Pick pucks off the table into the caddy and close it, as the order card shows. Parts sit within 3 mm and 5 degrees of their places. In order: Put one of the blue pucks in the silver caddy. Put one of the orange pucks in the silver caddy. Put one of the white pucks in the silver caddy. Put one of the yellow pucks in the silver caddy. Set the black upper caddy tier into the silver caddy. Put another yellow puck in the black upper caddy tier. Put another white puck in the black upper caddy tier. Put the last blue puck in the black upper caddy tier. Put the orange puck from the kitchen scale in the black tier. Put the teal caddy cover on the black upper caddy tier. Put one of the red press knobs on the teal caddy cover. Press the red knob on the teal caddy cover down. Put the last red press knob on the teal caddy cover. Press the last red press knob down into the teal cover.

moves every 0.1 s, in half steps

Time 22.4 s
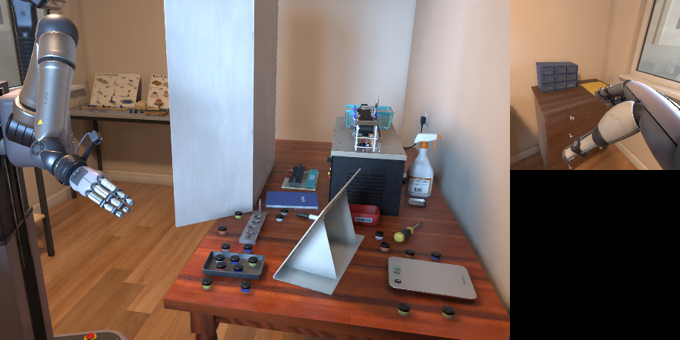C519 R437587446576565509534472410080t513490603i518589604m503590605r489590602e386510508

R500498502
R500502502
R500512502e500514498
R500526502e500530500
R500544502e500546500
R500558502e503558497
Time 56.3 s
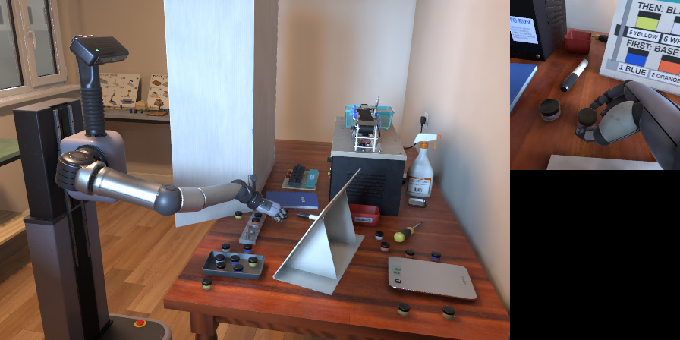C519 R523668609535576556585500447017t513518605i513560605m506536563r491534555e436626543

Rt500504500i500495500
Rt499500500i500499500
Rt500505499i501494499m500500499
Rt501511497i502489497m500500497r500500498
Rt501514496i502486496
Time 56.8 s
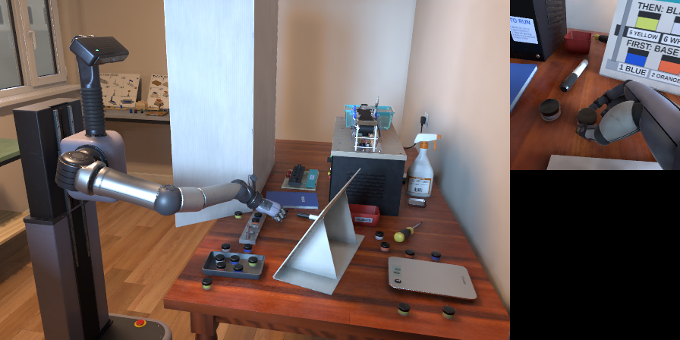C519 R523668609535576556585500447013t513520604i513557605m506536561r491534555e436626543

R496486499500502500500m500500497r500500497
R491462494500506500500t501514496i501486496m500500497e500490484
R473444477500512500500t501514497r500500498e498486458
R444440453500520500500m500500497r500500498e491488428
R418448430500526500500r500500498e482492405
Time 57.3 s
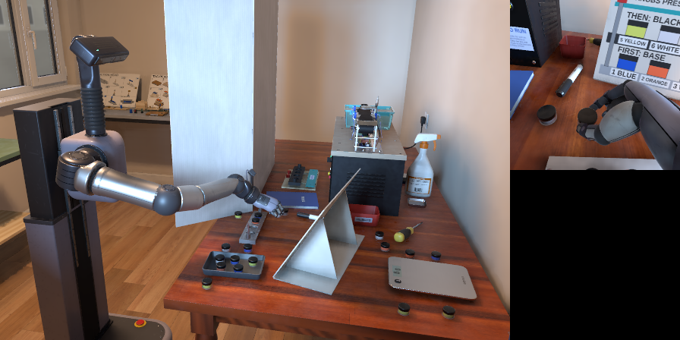C519 R520662606537576554582500443013t513521604i512556605m506536557r491534551e436624538

R402460414500532500500e472500396
R396476411500532500500m500500498r500501498
R398494413500532500500
R416516430500528500500
R445536456500520500500m500501499r500501499
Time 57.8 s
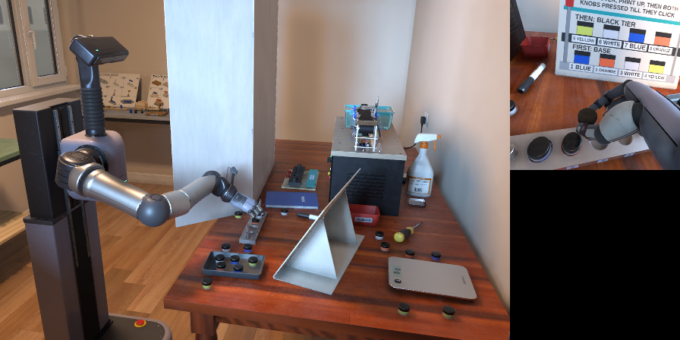C519 R502658590548575546569500428013t513521604i512556605m506536554r491535548e430625520

R472540479
R489530493500506502500
hold
Rm500501499r500501499
hold
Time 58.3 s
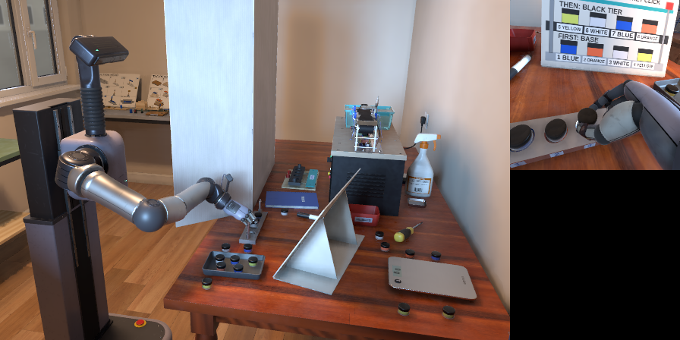C519 R499663587549575543565500424013t513521604i512556605m506538553r491536548e429627518

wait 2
R500500502
R500502502
R501506504
R500510502
R500514502
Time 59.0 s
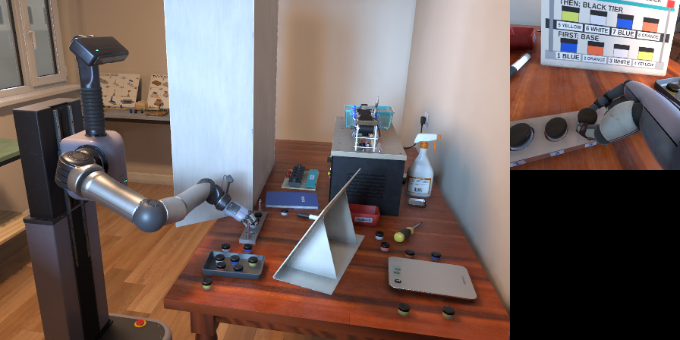C519 R499665587549576543565501424013t513521604i512556605m506538552r491536547e429628519

R500514502
R500514502
R500512502
hold
hold
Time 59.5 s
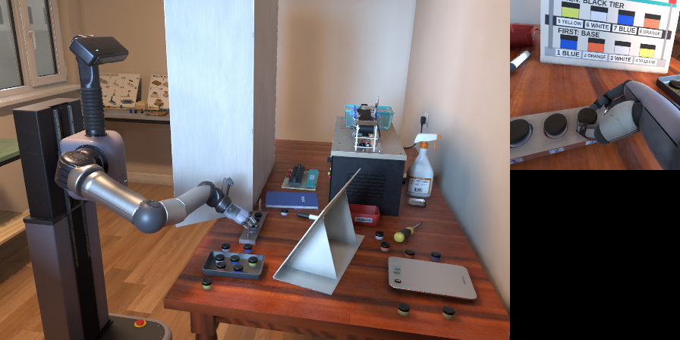C519 R499667587550575543565500424013t513521604i512556605m506538552r491536547e428629519

R498504501
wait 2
Rt500508498i502492498
Rt500501500i500499500
Rt500499500i500501500
Rt499498500i499503500
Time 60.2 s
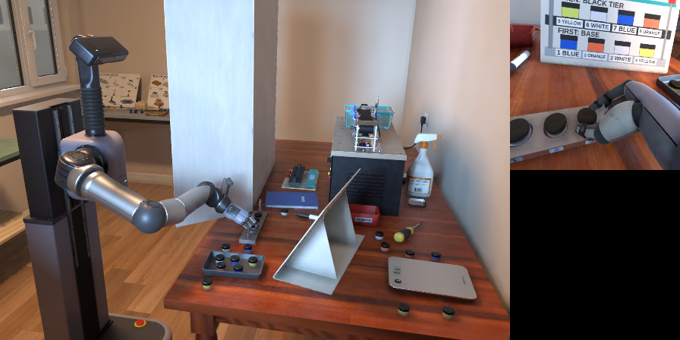C519 R499667587550575543565500424015t514520605i513557605m506538552r491536547e428629519

Rt499497500i499504500
Rt499494500i499507500m500499501r500499501
Rt499493499i500509500m500499505r500499504
Rt499493500i500510501m500498506r500498505
Ri500509501m500499506r500498505
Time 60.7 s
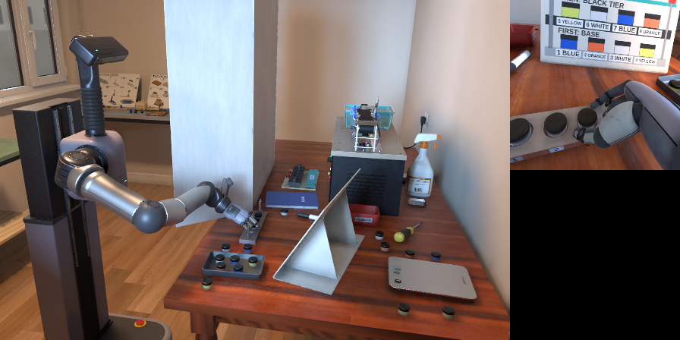C519 R499667587550575543565500424025t513513604i513564605m506537557r491535550e428629519

Rt499497500m499500505r500499504
R500492500498500501500i499504500r500500503
R500464500493496502500t498500500i499504500m500500502r500500502e504486499
R502428500489492503500t500507499i500495499
R500388500482484506500t501514499i501487499m500500498r500500498
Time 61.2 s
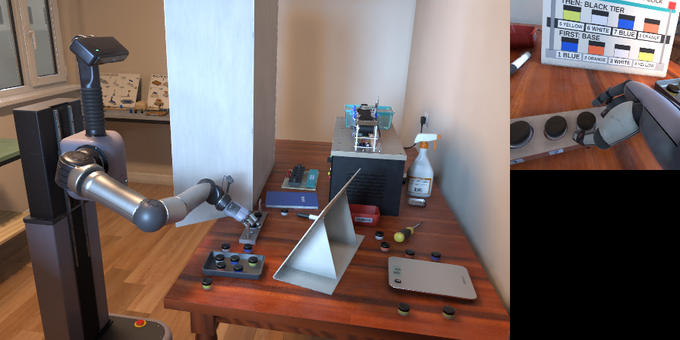C519 R499663587548577542566499425027t512512604i513569606m505536562r491534555e429627519

R499364496475478510500t500501500i500499500m500500501r500500501
R494352484470472511500t500496501i500502500m500500501r500500501e508408477
R485352468470470513500e496410466
R475362444470470513500e482418454
R466380420468470515500
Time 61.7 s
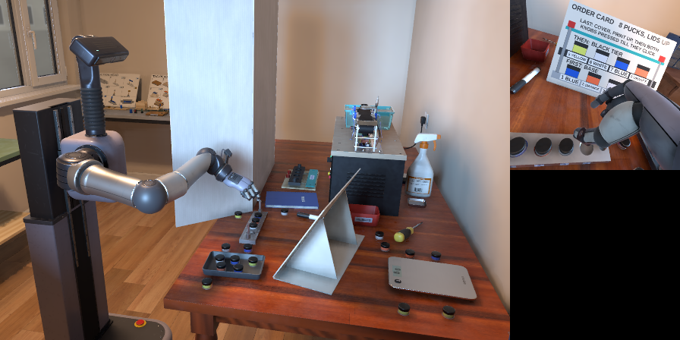C519 R497637583536587534578492438024t513514605i513565605m505536562r491534555e430611514

R458406397468470515500
R449434380468470515500
R445462371468470513500e416474405
R443482364468470513500e407488409
R443496362468470513500e398496413
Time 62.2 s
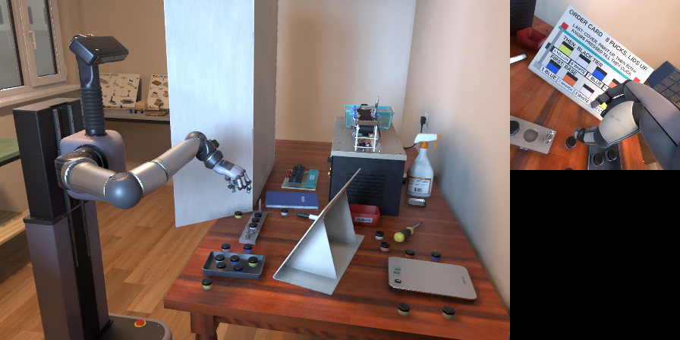C519 R488625560523595521590488457025t513513605i513565605m505536562r491534555e417602498

R441502362468470515500e392500420
R441508362468470515500e390504429
R441514364468470515500
R443526364468472515500
R446540369468472515500
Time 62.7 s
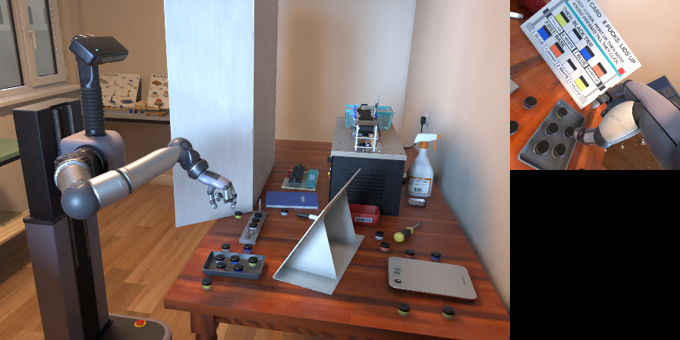C519 R477627532512599503597489478025t513513605i513565605m505536562r491534555e396602484

R450560376468470515500
R458582389468470515500
R466604405468470513500
R475616426468472513500
R483612451472476512500
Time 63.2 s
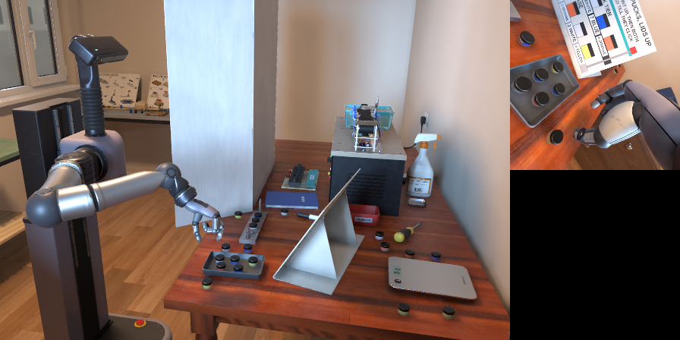C519 R469643510504599484600496499025t513513605i513565605m505536562r491534555e379605479

R491592471477482509500
R495560486486488505500
hold
hold
hold
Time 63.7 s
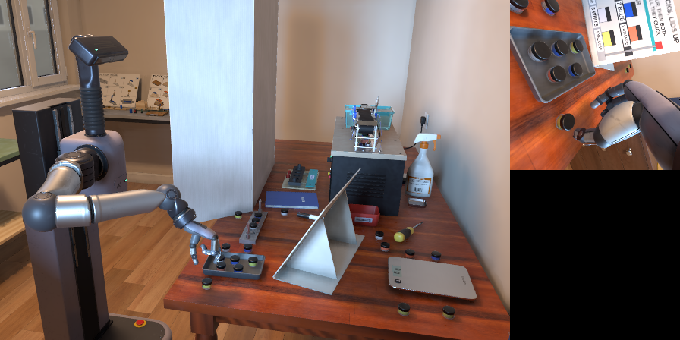C519 R468655506502597474600500508025t513513605i513565605m505536562r491534555e378607479

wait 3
R501498502
hold
hold
R503522497
R504544491
R505560487e501522502
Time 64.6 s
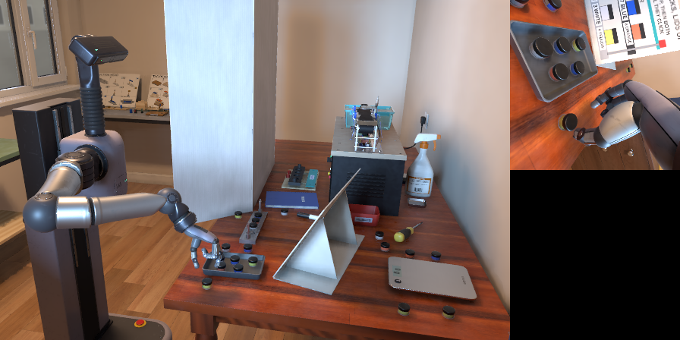C519 R468658505502597474600500508025t513513605i513565605m505536562r491534555e378608479

R503562486e500518500
R501554488e501520502
R500542490e498510500
R499528494
hold
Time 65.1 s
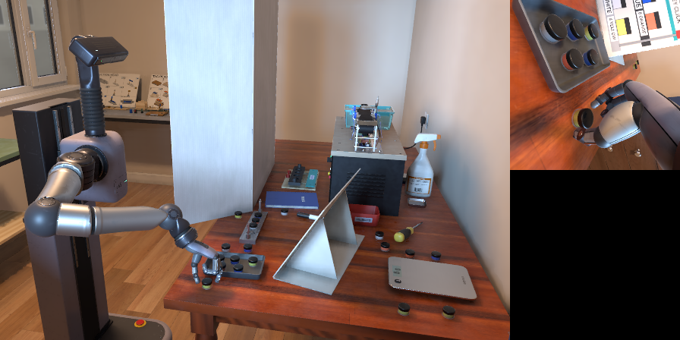C519 R469668503502597474600500508025t513513605i513565605m505536562r491534555e379611479

hold
hold
hold
Rt500506500i500495500
hold
Rt500506500
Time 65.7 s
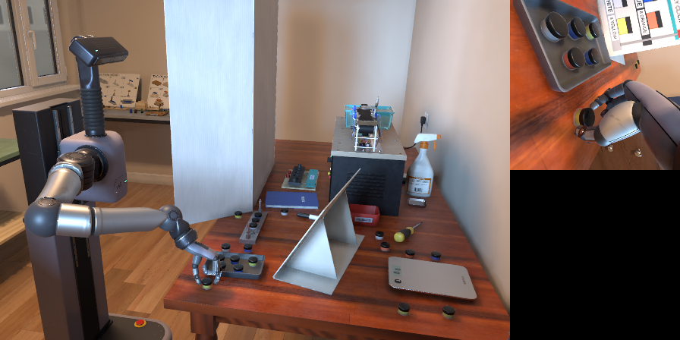C519 R469668503502597474600500508018t513518605i513561605m505536562r491534555e379611479

Rt500505500i500496500
Rt500505500i500496500
Rt500505500i500496500
Rt500503499i500498500
Rt501508497i501492498m500500498r500500498
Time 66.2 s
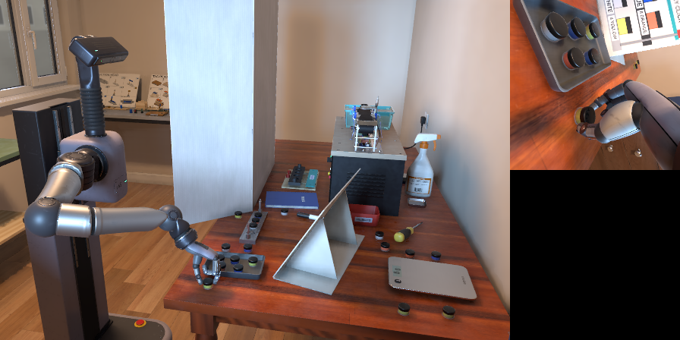C519 R469668503502597474600500508013t513522605i513559606m505536562r491534555e379611479

Rt501513496i502487496m500500497
Rt501513496i502486496r500500497
R502486507t501514496m500500497
R504462516500498500500r500500498
R515442539500494500500m500500497r500500498
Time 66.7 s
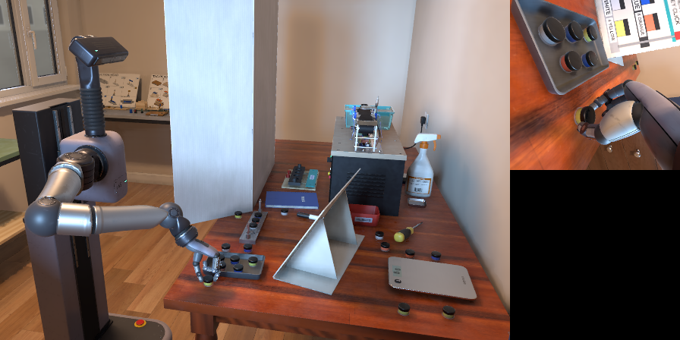C519 R469665504502597474600500509012t513523604i514558605m505537558r492534552e379611479

R526434570500488500500r500500498
R539438600500484500500
R546444621500482502500m500500498r500501498e587498522
R548452631500482502500e600500531
R551456636500482500500e605502540
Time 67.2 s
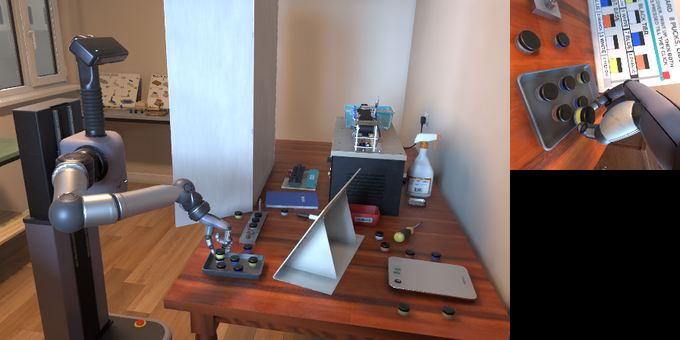C519 R477654523504597475598500519012t513523604i514558605m505537555r491535549e391609482

R550462638500482500500m500501498r500501498
R550464638500482500500
R550464638500482500500
R550464638500480498500e600488572
R552468639500480498500e597488582
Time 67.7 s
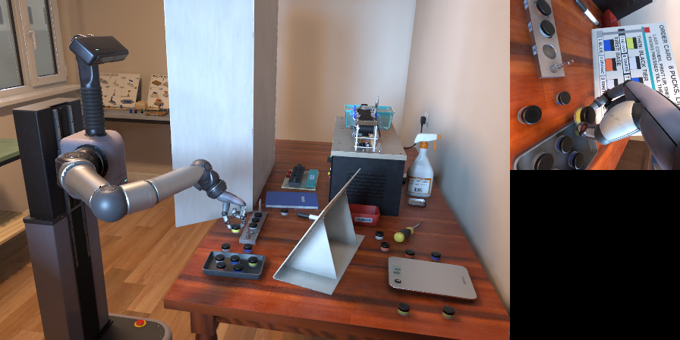C519 R487648549508597475595500531012t513523604i514558605m505538553r491536547e412608493

R552474641500480498500e591492589
R550486640500482500500e586496595
R548506638500482500500e575506597
R540538615500482498500e559520585
R526574577500482498500e532540553
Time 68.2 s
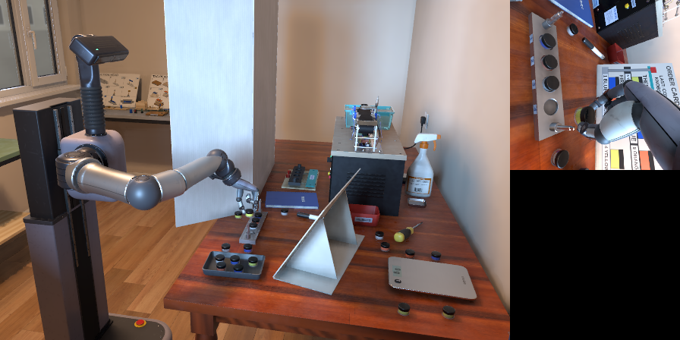C519 R497648574510597477591501542012t513523604i514558605m505538553r491536547e428608511

R513594540500484498500
R504590516
R499568506500492498500t503513497i501487497r500501500
R497542503
hold
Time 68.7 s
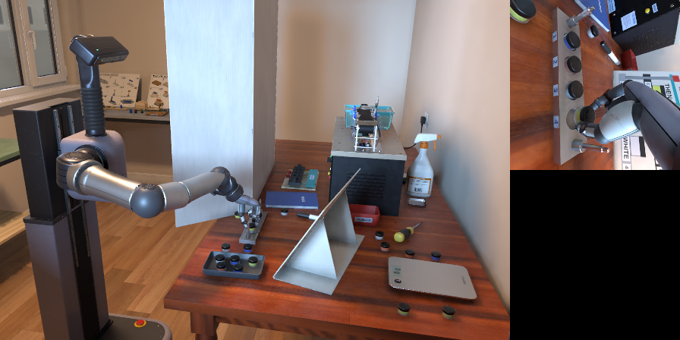C519 R498662578513597478588500548012t514523604i513558605m505538553r491536547e429615514

R500506500500500500500
R500500500
Rt500513496
hold
R498500500
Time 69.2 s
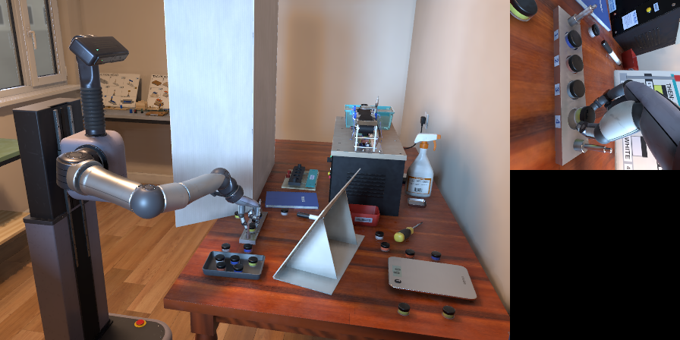C519 R498663578512597478588500548012t514523604i513558605m505538553r491537547e429615514

R494502499
R493506496
R492510498
R494512499
R498514501
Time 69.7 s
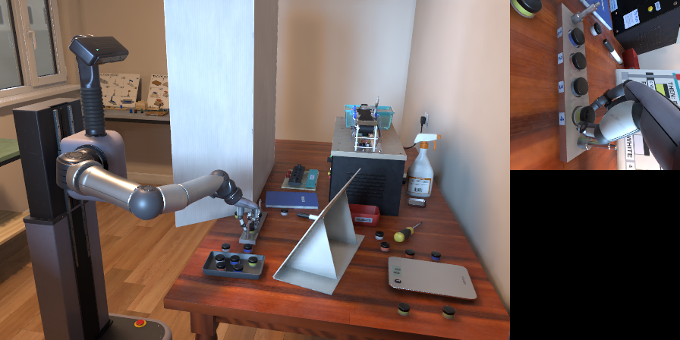C519 R497665577512597478588500548012t514523604i513558605m505538553r491537547e429616513

R498514501
R500512502
hold
hold
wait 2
Rt500512497i501488497
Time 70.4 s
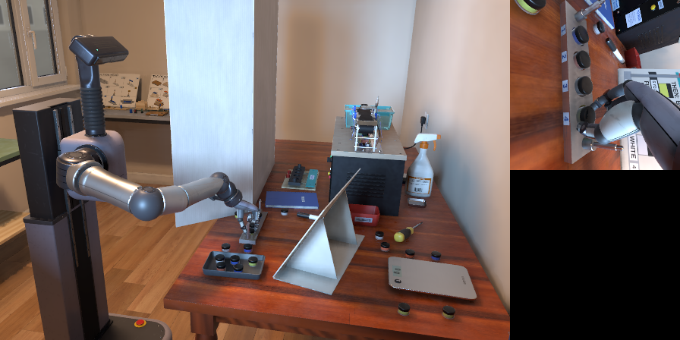C519 R497666577512597478588500548012t513523604i513558605m505538553r491537547e429616513

Rt500505499i501494499
Rt500499500i500501500
Rt500498500i500502500
Rt500497500i500503500
Rt500496500i500504500
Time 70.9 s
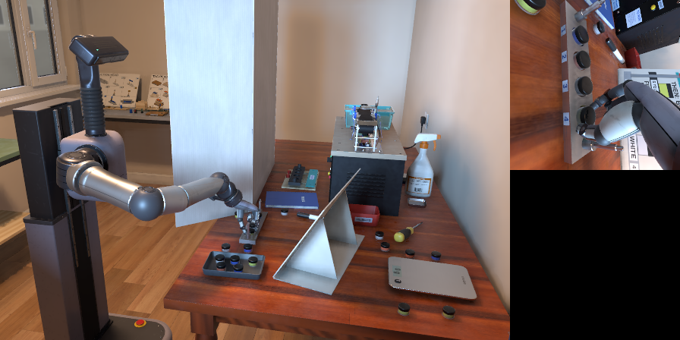C519 R497666577512597478588500548016t513520604i513561605m505538553r491537547e429616513

Rt500489500i500510500m500499503r500499503
Rt500485500i500514500m500500505r500499504
Rt500485499i500513499m500500505r500499504
Rt500489499i500509499m500500505r500499504
Rt500498500i500501500m500500504r500499504
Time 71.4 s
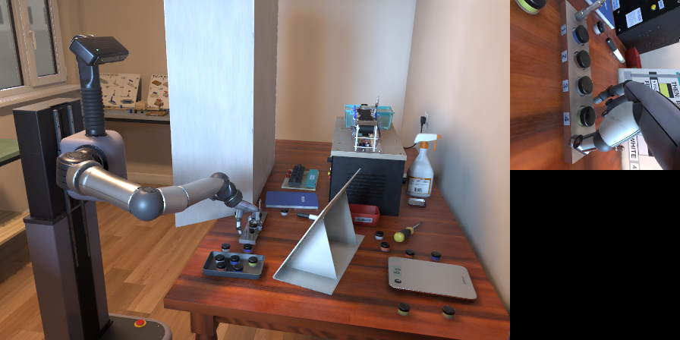C519 R497667577512597478588500548041t513503604i513577605m505537560r492535553e429617513

R498478501t500503501i500496501m500500503r500499503
R498448501t500505501i500494501m500500502r500499502
R482416498i500496500e496466484
R458396494e486458472
R427400486e476458457
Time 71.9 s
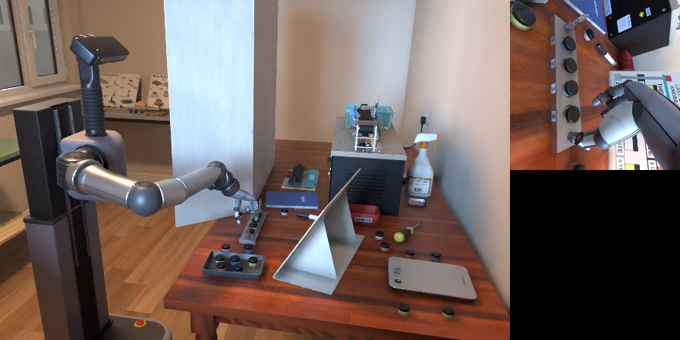C519 R494655576513597478588500548034t513507605i513571605m505537562r492534555e428612512

R400414479e461462441
R392438477e459470442
R400456479e463478452
R427472486e473486469
hold
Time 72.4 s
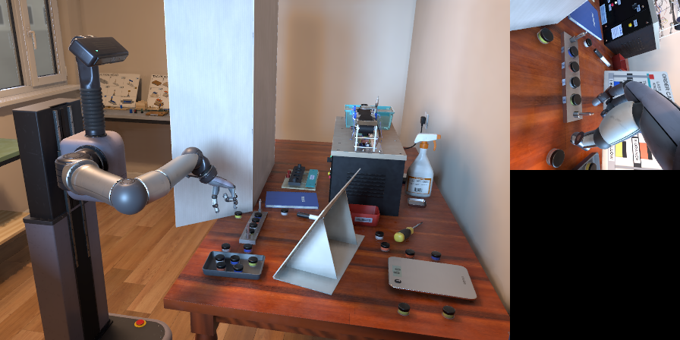C519 R476644572513597478588499548034t513507605i513571605m505537562r492534555e421607502

hold
hold
hold
hold
R494492482512508503500
R491486463524514504500
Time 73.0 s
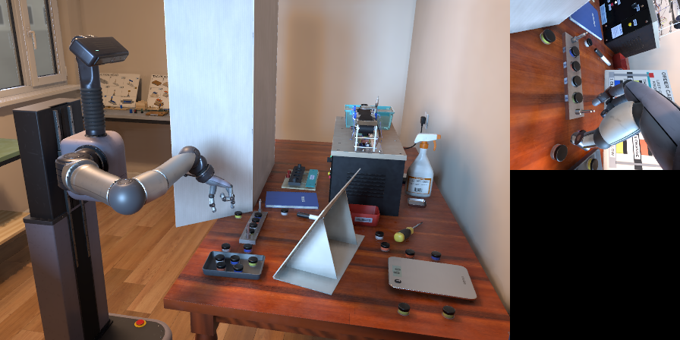C519 R475643571511597480589499546034t513507605i513571605m505537562r492534555e420606500

R485482443536520505500
R483482434542524506500
R482482432544524507500
R484482432543524509500
R484482432543524509500
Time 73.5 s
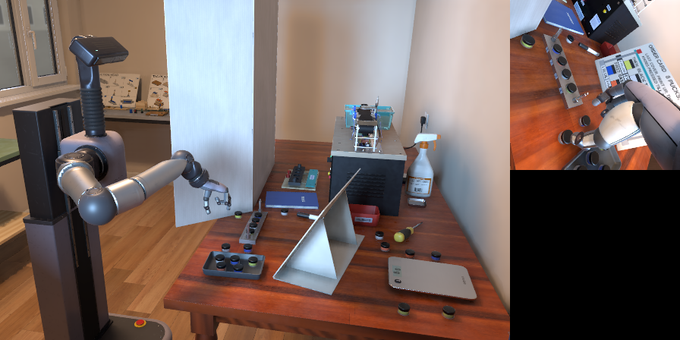C519 R472640559506600506595493531034t513507605i513571605m505537562r492534555e406608489

R484484432543524509500
R482484430544526507500
R482484430544526507500
R482484430544526507500
R482484432544524507500
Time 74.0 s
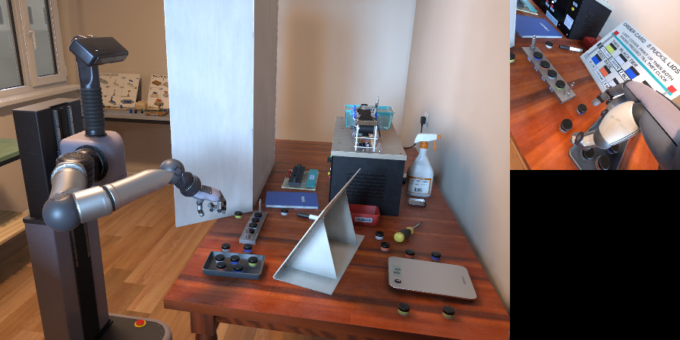C519 R468637547504594533599491512034t513507605i513571605m505537562r492534555e388608481

R482486432543524509500
R482488432543524509500
R484486432544526507500
R482486432544526507500
R482486432544526507500
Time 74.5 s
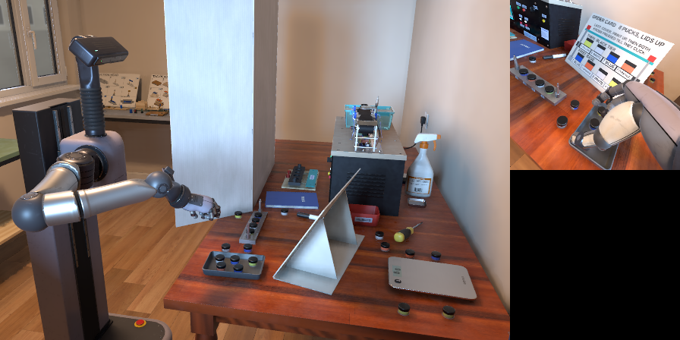C519 R465634534507581558600495494034t513507605i513571605m505537562r492534555e372607478

R483488436542524506500
R489490452530518505500
R494494474
hold
hold
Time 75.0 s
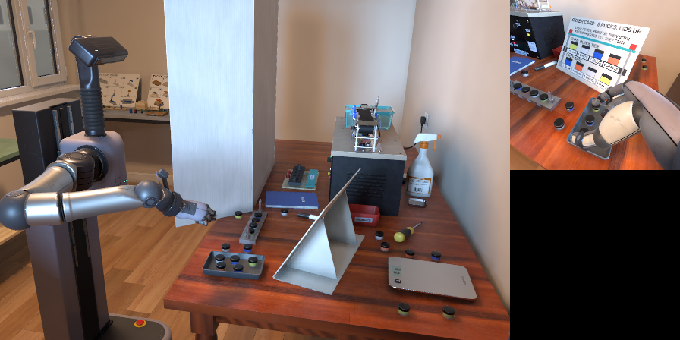C519 R464633527511571570599500484034t513507605i513571605m505537562r492534555e364606478

hold
hold
B498501500
B492504501
B483509502
B474514504
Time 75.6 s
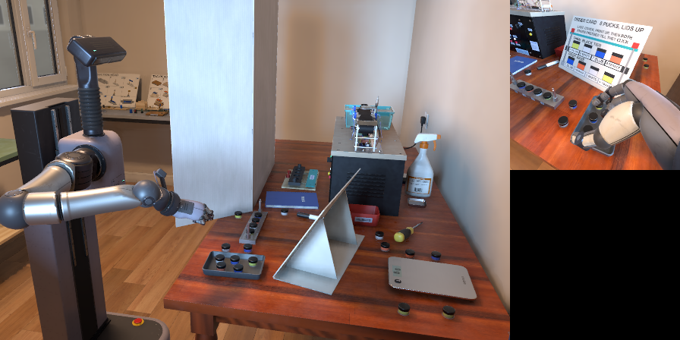C519 R460633530511571570599500484034t513507605i513571605m505537562r492534555e361606481

B465518505
B458522506
B451525507
B446528508
B441530508
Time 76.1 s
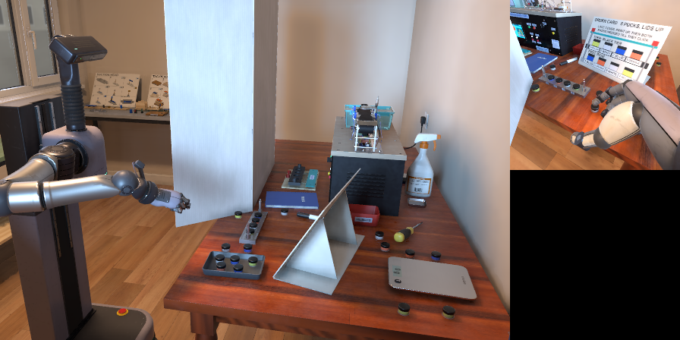C519 R440633550509571570599500487034t513507605i513571605m505537562r492534555e344606496

B439531508
B437532509
B437532509
B438532509
B441530508
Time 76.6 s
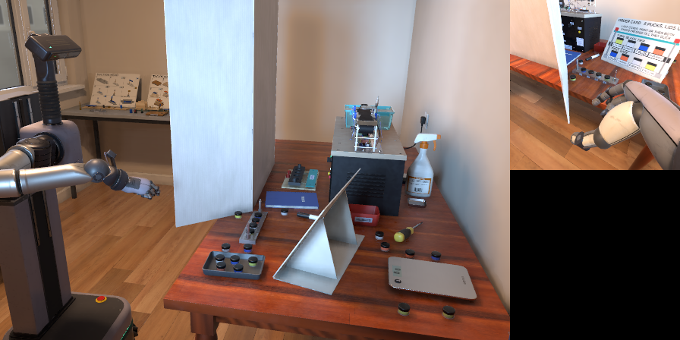C519 R412633575507571570600500490034t513507605i513571605m505537562r492534555e318606518

B445528508
B450525507
B457522506
B464519505
B472515504
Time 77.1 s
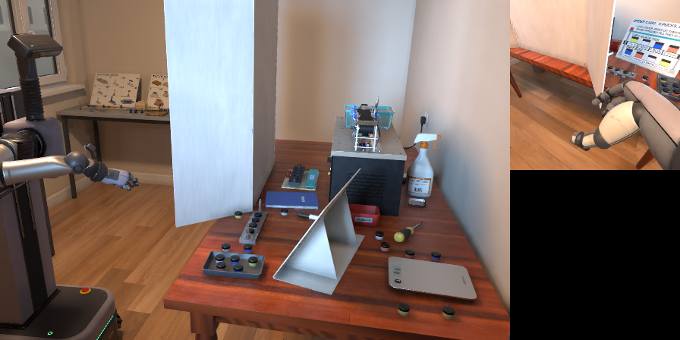C519 R391632592506571570600500492034t513507605i513571605m505537562r492534555e297606534

B481510502
B490505501
B498502504
B504503512
B507505524
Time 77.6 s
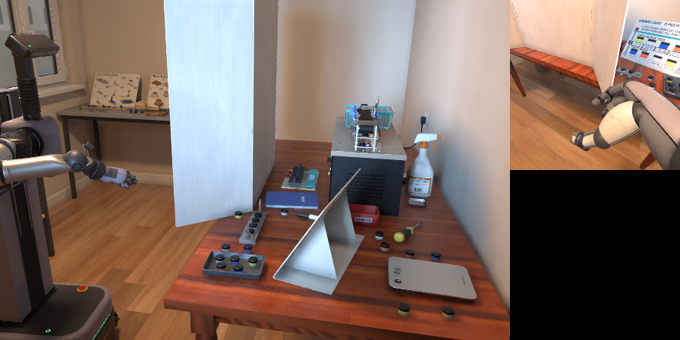C519 R390633597504571570600500495034t513507605i513571605m505537562r492534555e295606538

B510509536
B512512548
B515514558
R501500502 B517516566
B519518572
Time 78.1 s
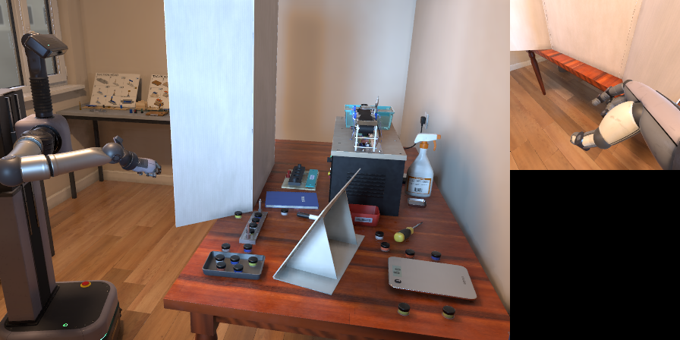C519 R406633627490571570599500515034t513507605i513571605m505537562r492534555e322606549

B519520577
B520520580
B520520581
B520520579
B519519576
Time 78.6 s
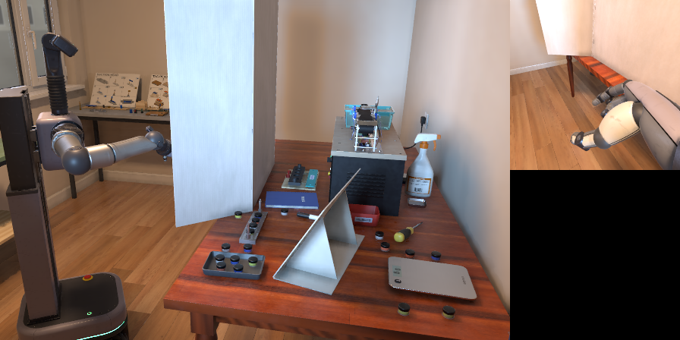C519 R418633675470571564591500542034t513507605i513571605m505537562r492534555e359606575

B518518570
B516516563
B514513555
B511511545
B509508533
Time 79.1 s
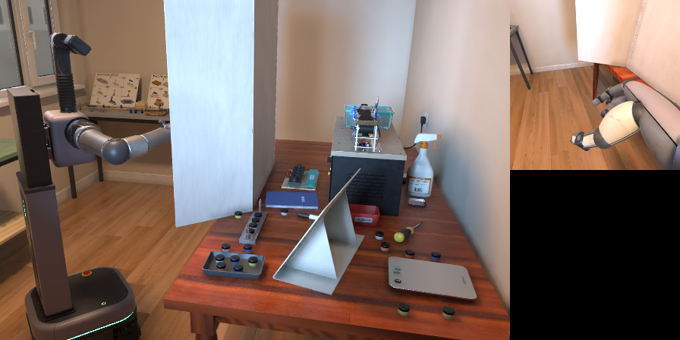C519 R417633709458571556580500560034t513507605i513571605m505537562r492534555e382606602

B506505521
B502502510
hold
hold
hold
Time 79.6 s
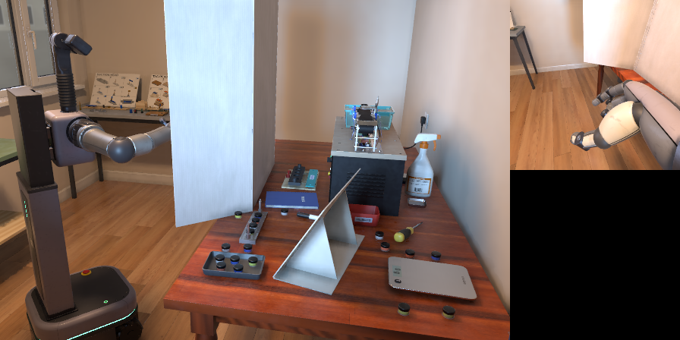C519 R417633713456571555579500562034t513507605i513571605m505537562r492534555e385606607

hold
hold
B502502501
B506505502
B512509503
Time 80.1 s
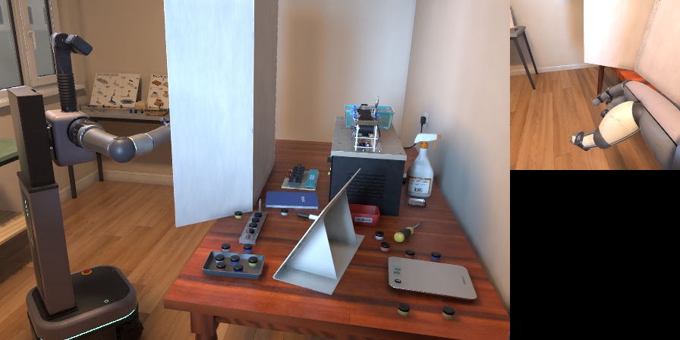C519 R417633715456571555578500562034t513507605i513571605m505537562r492534555e385606609

B517512505
B521516507
B525519508
B530523509
B534526510
